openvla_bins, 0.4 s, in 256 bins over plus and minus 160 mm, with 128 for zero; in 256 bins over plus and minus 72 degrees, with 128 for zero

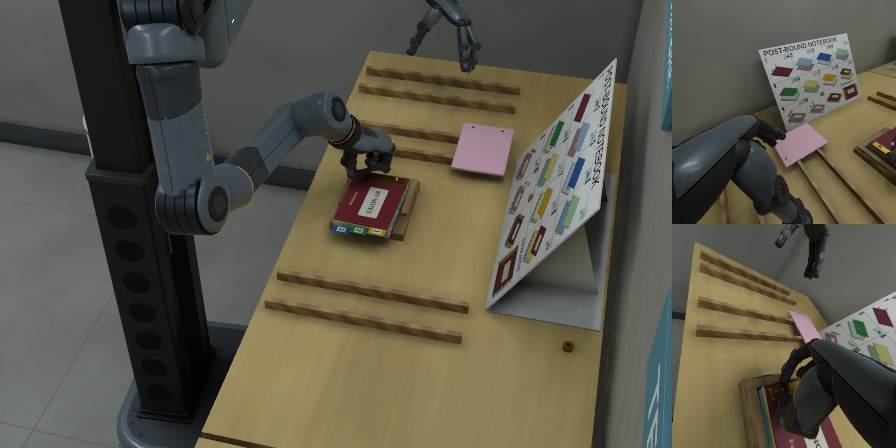R 62 -94 1952, 2 74 67, 87 -35 36, 4, tips 16 32 108, 25 58 109, 6 45 63, -14 43 56. L 206 -332 2042, -23 93 29, -90 -31 29, 96, tips 17 12 122, 29 -105 124, 6 -107 125, -18 -107 121. Base. Camera 1288, -2 -74 -67

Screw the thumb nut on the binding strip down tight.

128 128 128 128 128 128 16 121 110 136 129 146 141 128 128 128 128 128 128 128 128 128 128 128 128 255 128 128 128 128 128 128 128 128 128 128 128 128 128 128 128
